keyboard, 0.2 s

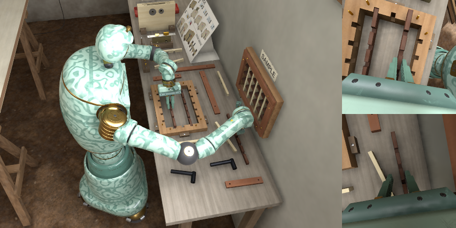R 320 1141 865, 6 92 39, 97 -13 18, 33. L 5 1141 1016, 6 93 -36, -98 0 -19, 11. Base. Camera 1196, 1 76 64, 100 -1 0

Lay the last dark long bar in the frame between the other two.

L> a1 w1 x11
